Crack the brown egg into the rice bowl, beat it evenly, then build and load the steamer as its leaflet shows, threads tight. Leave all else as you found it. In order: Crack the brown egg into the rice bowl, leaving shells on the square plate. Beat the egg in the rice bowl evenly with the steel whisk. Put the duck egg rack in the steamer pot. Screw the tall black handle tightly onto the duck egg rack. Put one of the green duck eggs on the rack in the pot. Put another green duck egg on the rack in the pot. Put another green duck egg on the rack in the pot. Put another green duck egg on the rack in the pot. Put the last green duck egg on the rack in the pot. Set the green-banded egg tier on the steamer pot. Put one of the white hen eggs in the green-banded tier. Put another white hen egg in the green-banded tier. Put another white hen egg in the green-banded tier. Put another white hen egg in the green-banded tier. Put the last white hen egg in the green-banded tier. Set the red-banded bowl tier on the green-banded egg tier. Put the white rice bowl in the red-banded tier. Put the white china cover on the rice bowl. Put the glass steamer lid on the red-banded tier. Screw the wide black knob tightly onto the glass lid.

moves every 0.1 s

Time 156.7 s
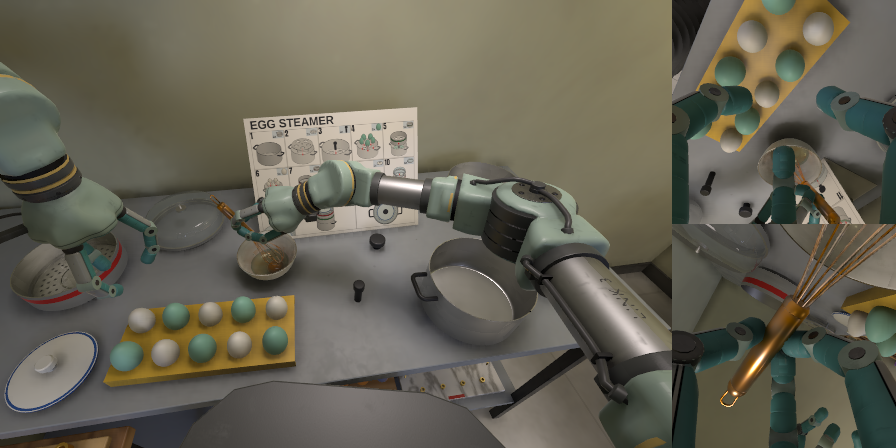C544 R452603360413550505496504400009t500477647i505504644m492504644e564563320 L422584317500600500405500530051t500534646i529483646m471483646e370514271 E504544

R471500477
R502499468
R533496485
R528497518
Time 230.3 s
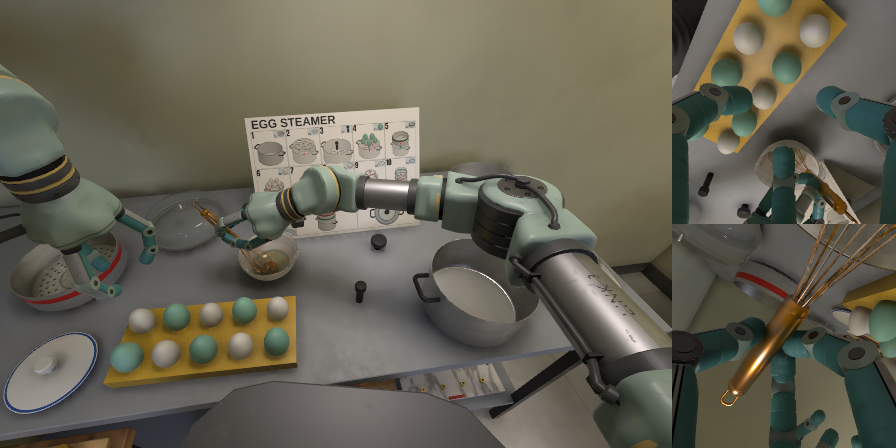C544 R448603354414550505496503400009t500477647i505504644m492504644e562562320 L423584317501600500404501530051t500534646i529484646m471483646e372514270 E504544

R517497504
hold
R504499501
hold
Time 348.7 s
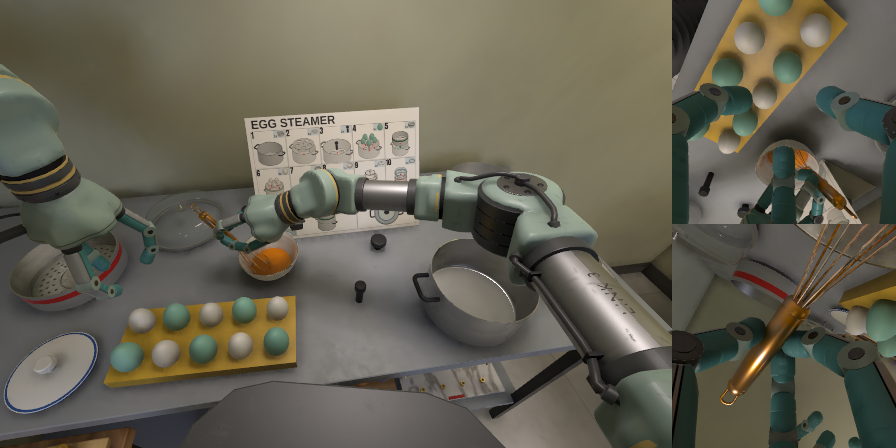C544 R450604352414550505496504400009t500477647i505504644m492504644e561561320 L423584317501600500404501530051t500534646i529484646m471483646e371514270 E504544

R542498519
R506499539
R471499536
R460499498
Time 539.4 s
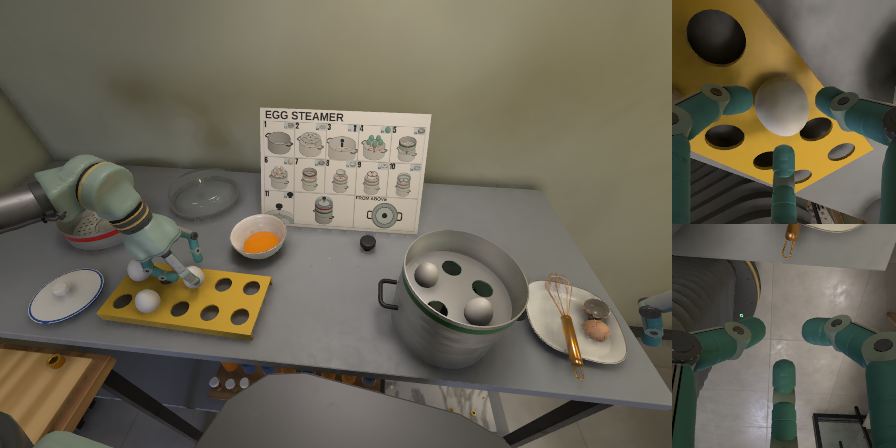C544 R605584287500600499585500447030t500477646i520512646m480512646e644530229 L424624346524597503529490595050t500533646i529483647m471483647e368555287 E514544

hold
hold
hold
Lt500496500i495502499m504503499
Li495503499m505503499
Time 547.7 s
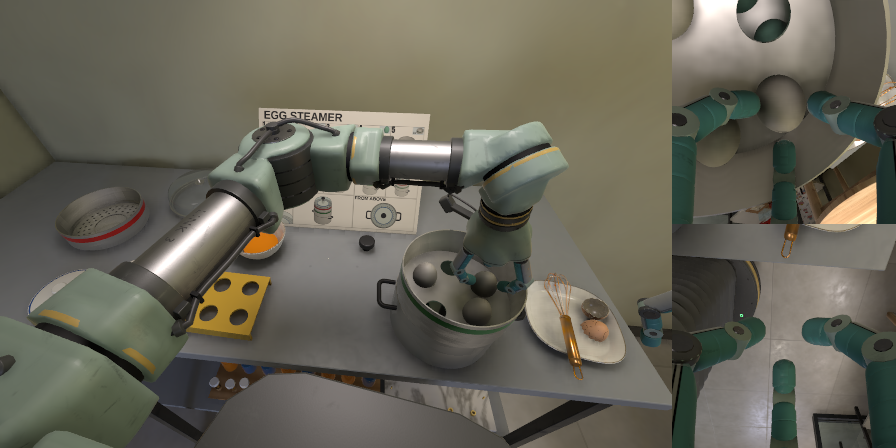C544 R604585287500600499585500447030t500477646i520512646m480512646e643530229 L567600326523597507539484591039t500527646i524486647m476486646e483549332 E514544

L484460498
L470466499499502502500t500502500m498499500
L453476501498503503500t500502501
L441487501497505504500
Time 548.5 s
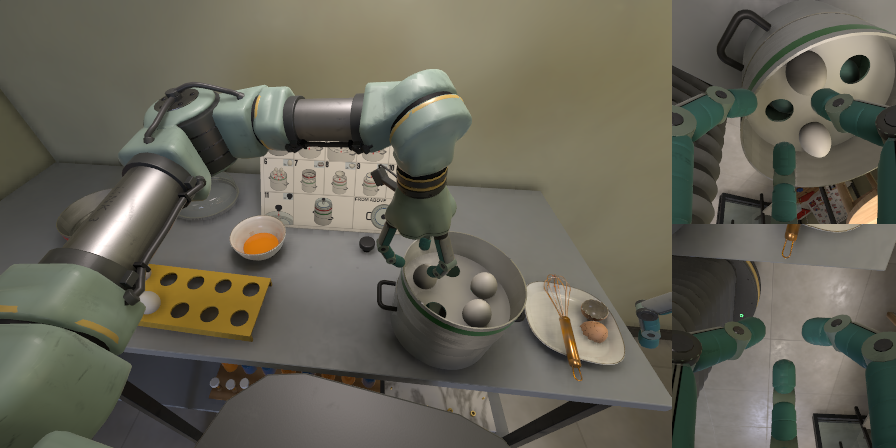C544 R604586287500600499585500447030t500477646i520512646m480512646e643530229 L533590327517599501548491587043t500530647i525485647m474485646e456541338 E514544

L433509501497505506500
L433510501497505506500
L433510501497505505500
L432510502497505505500e444507490
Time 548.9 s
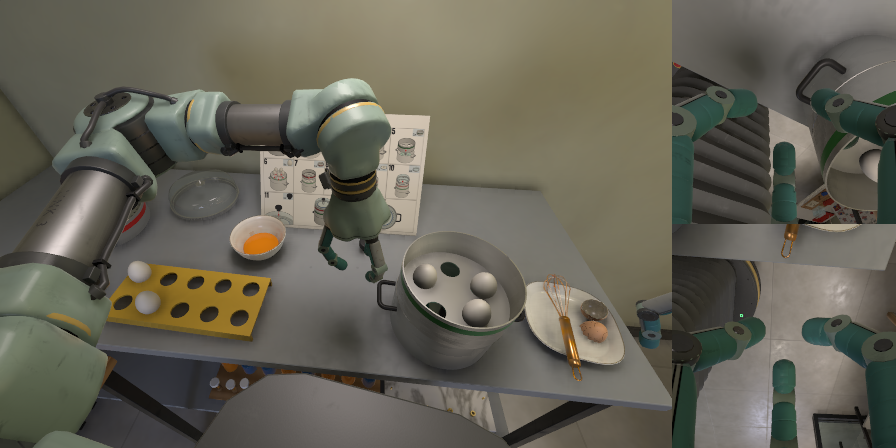C544 R604586287500600500585500447030t500477646i520512646m480512646e643530229 L512593327511599497553497585043t500530647i526485647m474485646e436542337 E514544

L432510501497505505500
L432510501497506506500
L433509501497505506500
L433509502498505506500
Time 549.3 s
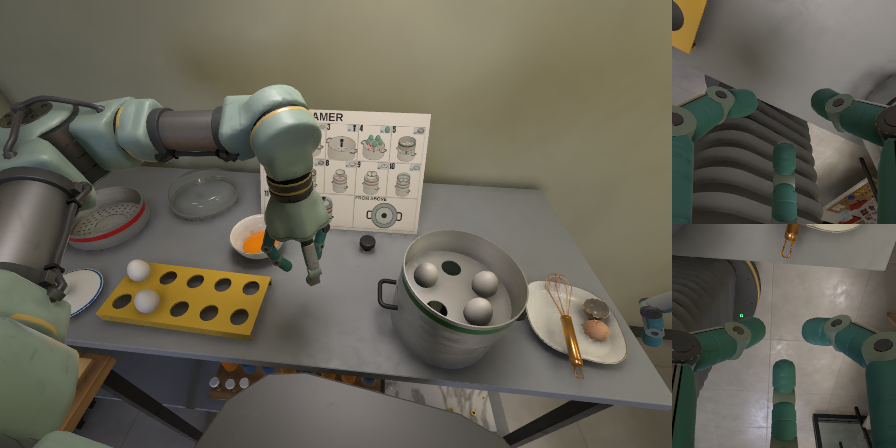C544 R605584287500600500585500447030t500477646i520512646m480512646e644530229 L486596328504600493559504581043t500530647i526485647m474485646e416543332 E514544

L433510502498505505500
L433510501498506505500
L433510501497506505500
L433510501497505506500
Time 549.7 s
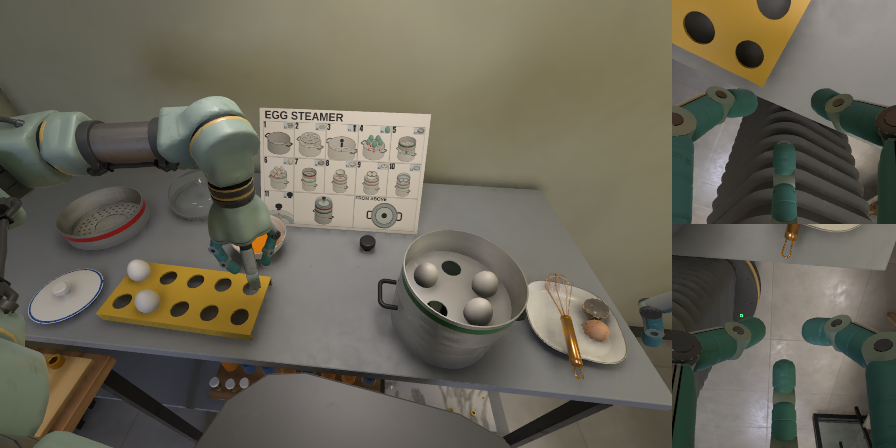C544 R605584287500600500585500447030t500477646i520512646m480512646e644530229 L462600329497599490564509576043t500530647i526485647m474485646e397543321 E514544

L433510502498505506500
L434510502498505506500
L434510502498505505500
L434510501498505505500
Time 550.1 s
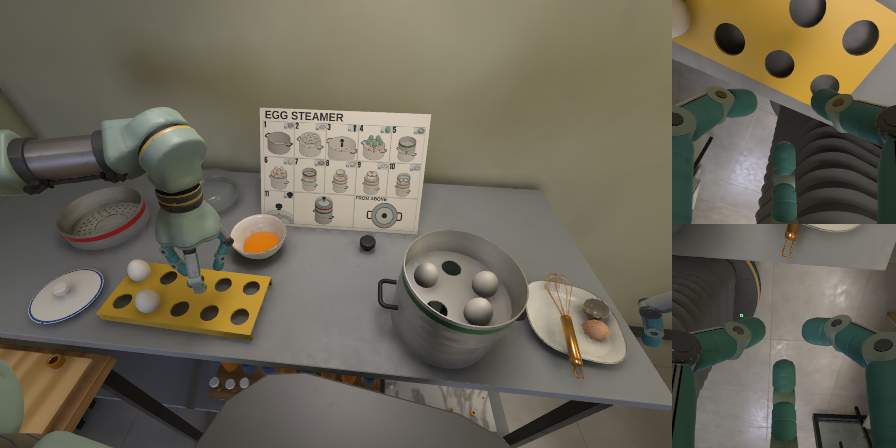C544 R605584287500600499585500447030t500477646i520512646m480512646e644530229 L439604330491599488567516572043t500530647i526485647m474485646e383543309 E514544

L434510501498505505500
L434510501498505506500
L437509501498505506500
L444508501498505505500
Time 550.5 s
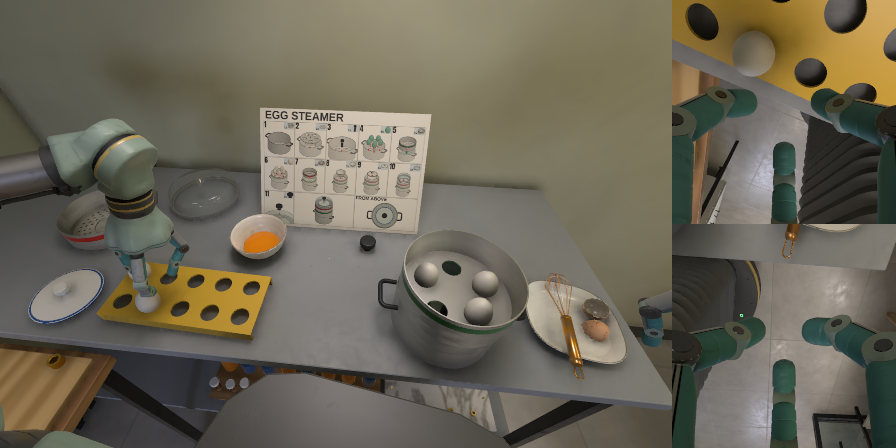C544 R605584287500600499585500447030t500477646i520512646m480512646e644530229 L416608331484598486570522568043t500530647i526485647m474485646e373545295 E514544

L459506501
L478503500499502502500
hold
hold
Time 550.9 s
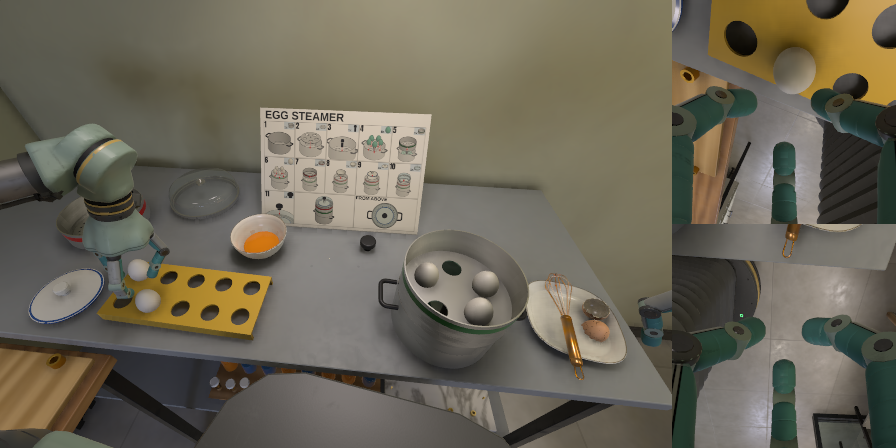C544 R605584288500600499585500447030t500477646i520512646m480512646e644530230 L408609331481597485572524566043t500530647i526485647m474485646e369546290 E514544

L501498499
hold
L499505500t500503500i503499500m497498500
L499518502
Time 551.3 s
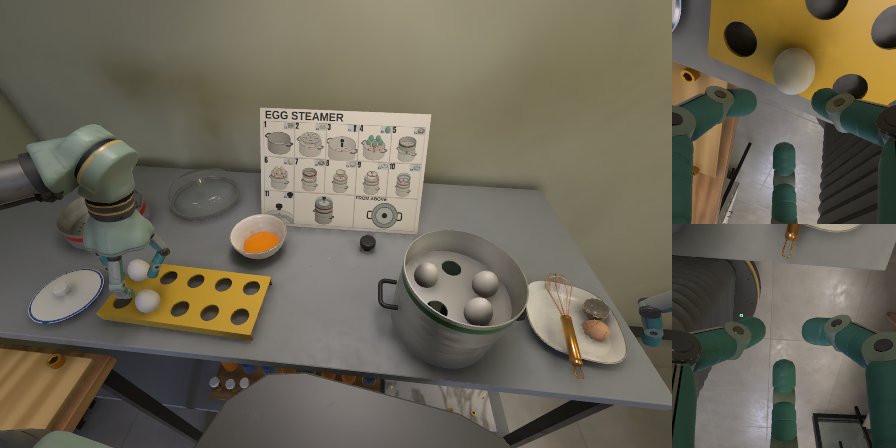C544 R605584288500600499585500447030t500477646i520512646m480512646e644530230 L408610332481597485572524566046t500531647i527485647m473485646e369546290 E514544

L498529502
L498533500
L497531498
L498526497
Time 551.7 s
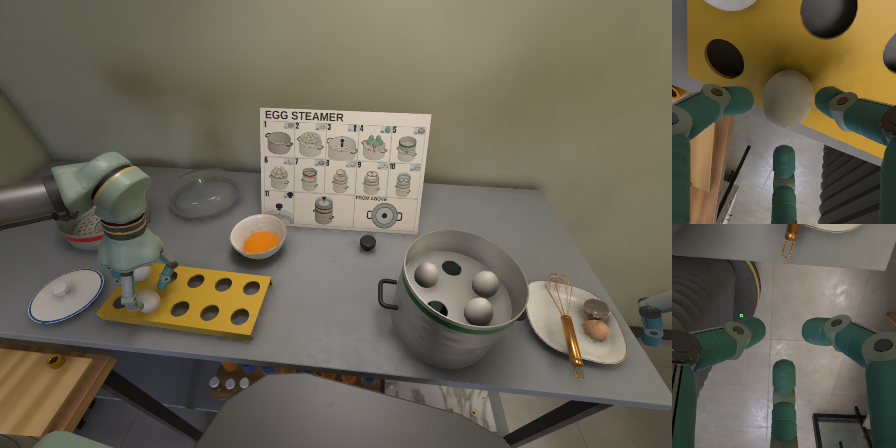C544 R605584288500600499585500447030t500477646i520512646m480512646e644530229 L407622332481597485571525565050t500533647i528484647m471483646e370549291 E514544

L498519497
hold
hold
hold
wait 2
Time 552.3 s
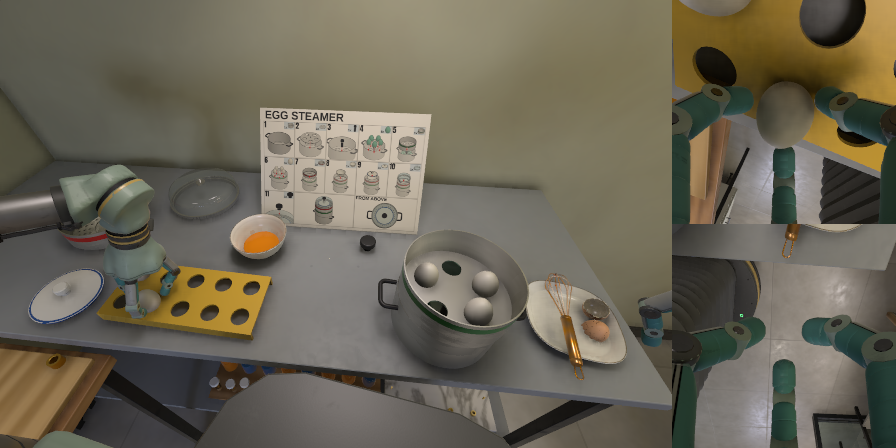C544 R605584288500600499585500447030t500477646i520512646m480512646e644530230 L407626332481597485572524566050t500533647i528484647m471483646e370550291 E514544

hold
L501498500
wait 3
Lt500495500i496502500m503502500
Lt500494500i495502500m504502500
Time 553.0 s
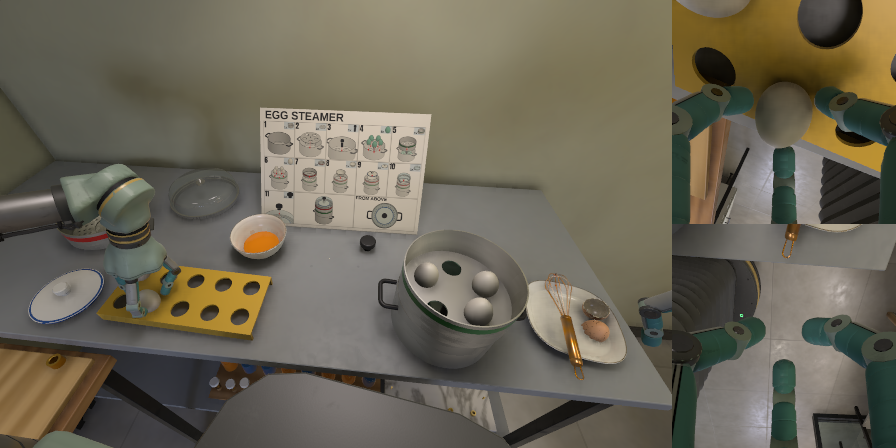C544 R605584288500600499585500447030t500477646i520512646m480512646e644530230 L407625332481597485572524566050t500533647i528484647m471483646e370550292 E514544

Li495502500
Lt500494500i495503500m504502500
Lt500494500i496503500m504502500
Lt500499500i500501500
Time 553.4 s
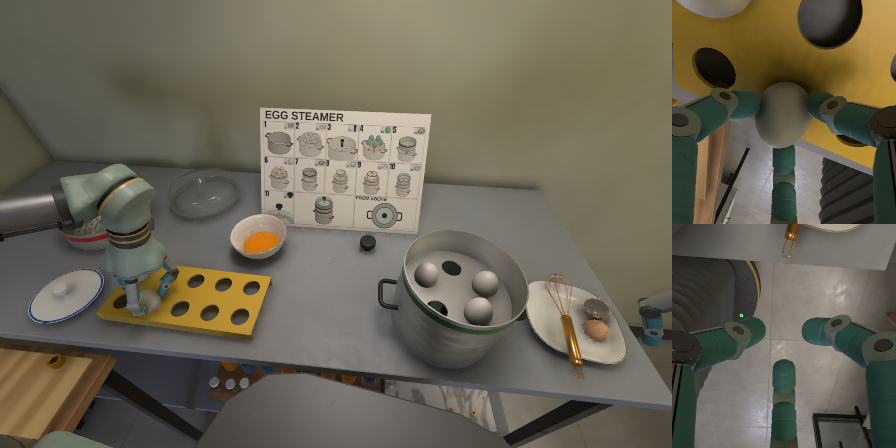C544 R605584288500600499585500447030t500477646i520512646m480512646e644530230 L407625332481597485572524566037t500526647i523486647m476486646e370550292 E514544

Lm504502500
Lt500497499i497502499m501501500
Lt500492497i492505497m504503498
Lt500490497i489506496m506504497
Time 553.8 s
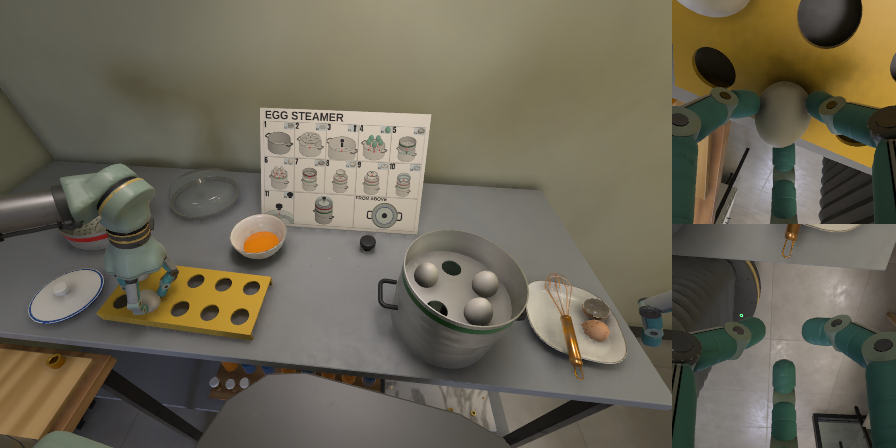C544 R605584288500600499585500447030t500477646i520512646m480512646e644530230 L407625332481597485572524566036t500525647i523486647m478487647e370550292 E514544

Li490506496m507504497
hold
hold
L500488498
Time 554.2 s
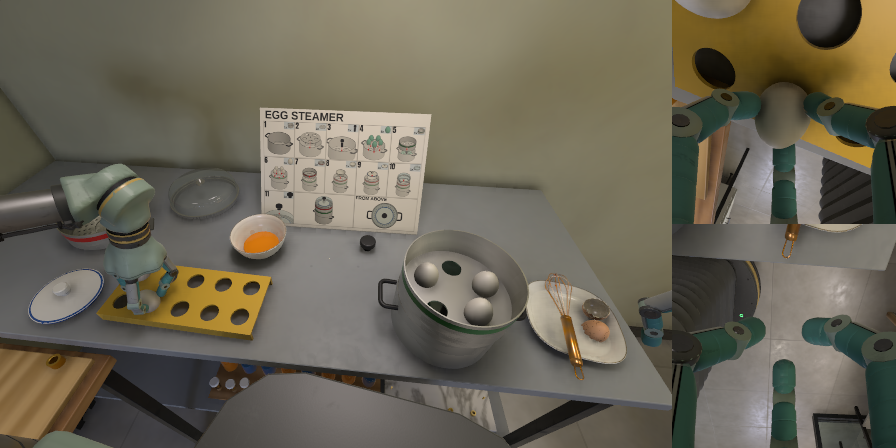C544 R605584287500600499585500447030t500477646i520512646m480512646e644530229 L407625332481597485572524566034t500524647i522486647m478487646e370550292 E514544

L503478498
L519471497
L537472495500499500500e514488522
L554475494m508504497
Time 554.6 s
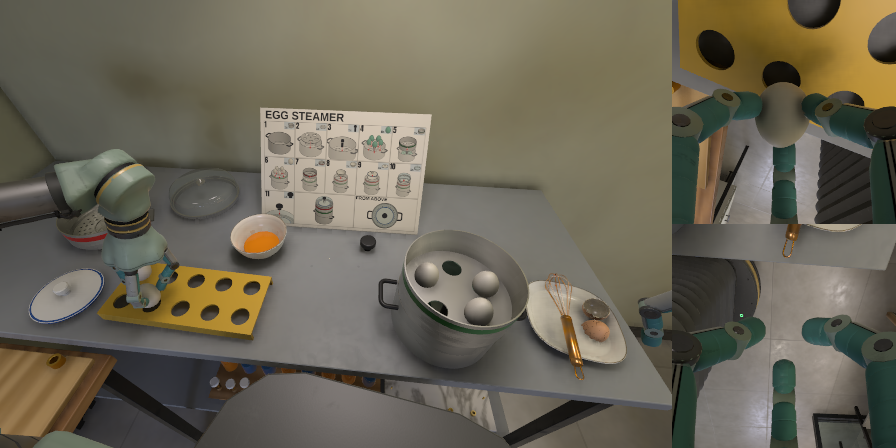C544 R605584287500600499585500447030t500477646i520512646m480512646e644530230 L410619331481597485572524566033t500523647i522487647m478487646e372548294 E514544

L561478493500498501500t500493497i490507496m509504496
L563480493t500492497i489507495m510505496
L563480492t500494498i492505497m507503497
L563480491500499499500i491505497
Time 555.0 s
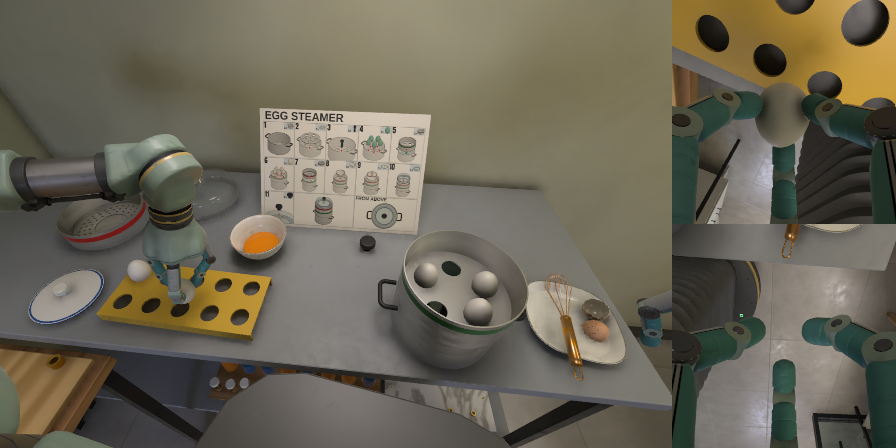C544 R605585288500600499585500447030t500477646i520512646m480512646e644530229 L431612329481597485570524567032t500522646i522487647m478487646e382545308 E514544

L564480491
L564481492500498499500m508504497
L564480493m507503498
L563480492
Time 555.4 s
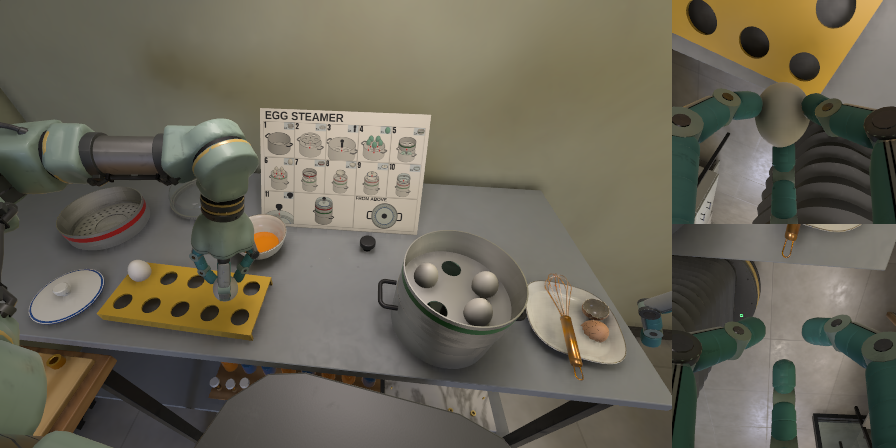C544 R605585287500600499585500447030t500477646i520512646m480512646e644530229 L456604326481597485569524568033t500523647i522487647m478487646e398543322 E514544

L563480492500499500500
L563481492500498500500m508504497
L563481492
L563480492
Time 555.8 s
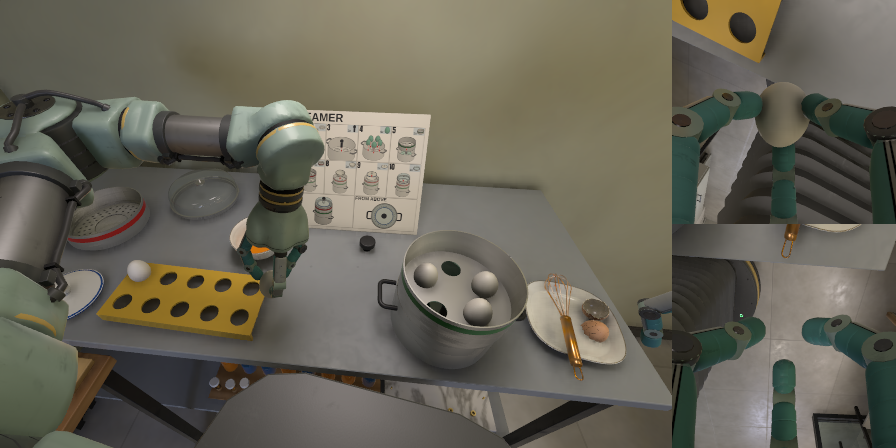C544 R605585287500600499585500447030t500477646i520512646m480512646e644530229 L478598324481597484568524569033t500523647i522487647m478487646e419540333 E514544

L563480492500499499500
L563480492
L562481492500498499500
L562480493
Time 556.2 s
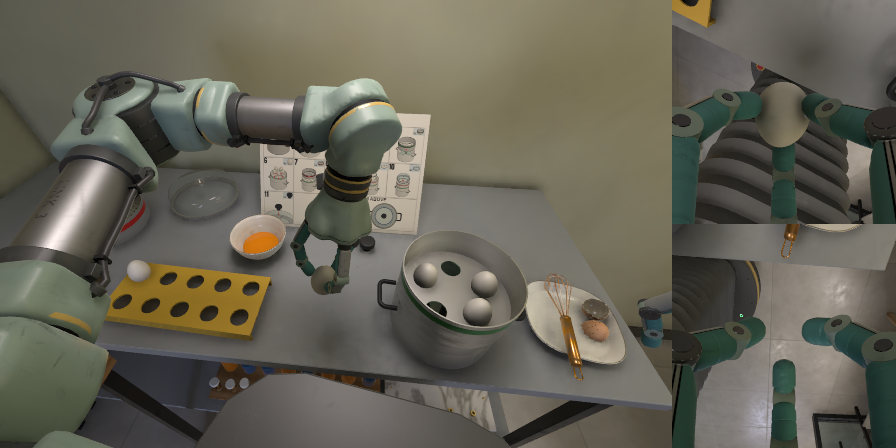C544 R605585287500600499585500447030t500477646i520512646m480512646e643530229 L501591321482597484567524570033t500523647i522487647m478487646e441537337 E514544

L562480493
L562480492500499500500
L562482492
L563485492500498499500
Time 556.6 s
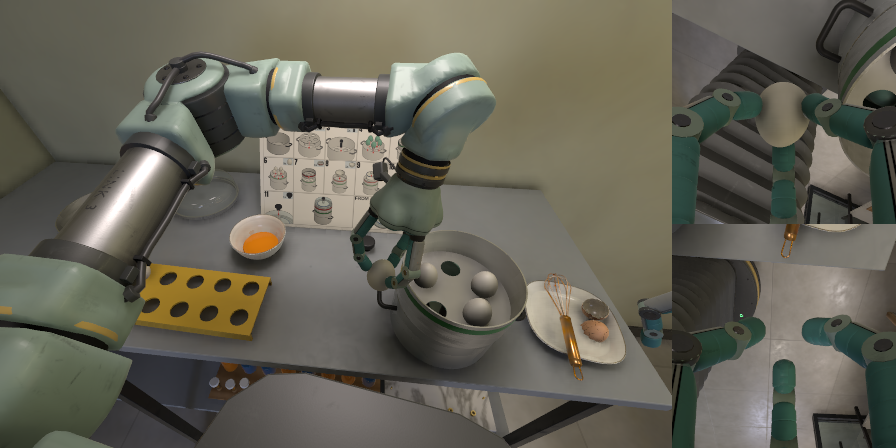C544 R604585287500600499585500447030t500477646i520512646m480512646e643530229 L523585318481597483566525571033t500523647i522487647m478487646e464532335 E514544

L562490492i490504496
L554498493i489505496m510504496
L541505494t500492497i488506495m511505495
L523507497i487507495
